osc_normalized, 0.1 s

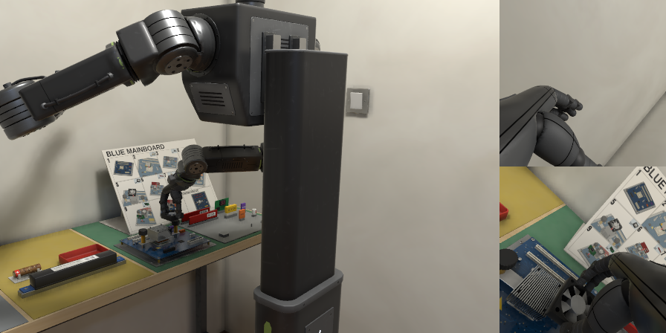R 417 -64 906, -1 0 -100, 100 -4 -1, 45, tips 13 10 104, 20 67 105, 6 67 105, -8 35 47, -18 35 43. L 583 73 1306, -12 -98 17, -96 7 -27, 81, tips 13 10 103, 18 -89 104, 3 -89 105, -11 -90 102, -24 -88 86. Base. Camera -622 763 1330, 64 -74 -21, -75 -66 2

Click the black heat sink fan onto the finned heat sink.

[0.010, 0.036, -0.037, 0.002, -0.007, 0.018, 0.25, 0.000, 0.000, 0.000, 0.000, 0.000, 0.000, 0.000, 0.000, 0.000, 0.000, 0.000, 0.000, 0.000, 0.000, 0.000, 0.000, 0.004, 0.000, 0.000, 0.000, 0.000, -1.00, 0.000, 0.000, 0.000, 0.000, 0.000, 0.000, 0.000, 0.000, 0.000, 0.000, 0.000, 0.000, 0.000, 0.000, 0.000, 0.000, 0.000, 0.000]
